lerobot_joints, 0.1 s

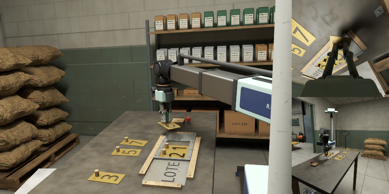R joints -42 94 142 173 0 -94 -5, 626 515 82, 0 0 -100, 73 -69 0, 13. Torso joints 620. Camera -523 276 447, 94 27 -22, 26 -96 -6
{"j1.pos": -41.8, "j2.pos": 94.4, "j3.pos": 142.5, "j4.pos": 172.5, "j5.pos": 0.1, "j6.pos": -94.4, "j7.pos": -4.9, "grip.pos": 14, "t1.pos": 620.4}

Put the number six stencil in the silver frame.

{"j1.pos": -41.1, "j2.pos": 94.2, "j3.pos": 131.2, "j4.pos": 160.6, "j5.pos": 0.1, "j6.pos": -94.3, "j7.pos": -39.2, "grip.pos": 0, "t1.pos": 620.4}
